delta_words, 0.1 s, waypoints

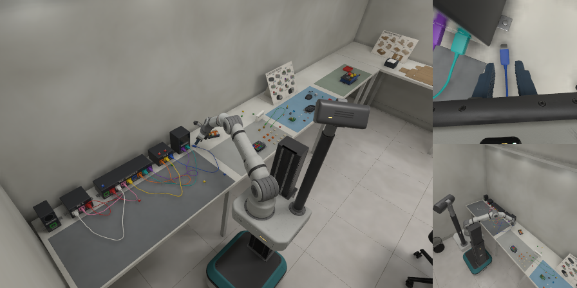R -67 1363 1556, -40 91 14, 32 0 95, 29. Base. Camera 1419, 4 66 75, 100 -6 0

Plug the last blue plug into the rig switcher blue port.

R left 17 down 39 away 4 tipaway 0 B500500500
